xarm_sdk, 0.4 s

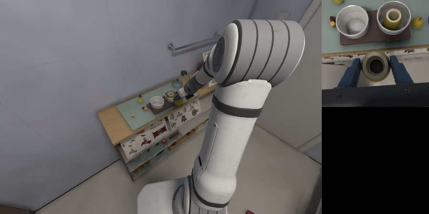R 572 -67 974, 48 24 -84, 45 -89 0, 51. Camera 4 137 1472, 71 -11 -70, -16 -99 0
arm.set_servo_cartesian([572.0, -66.6, 974.5, -179.9, -32.6, 26.5])
arm.set_gripper_position(397)

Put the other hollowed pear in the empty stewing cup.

arm.set_servo_cartesian([637.0, 13.6, 981.7, -179.4, -33.0, 26.6])
arm.set_gripper_position(379)
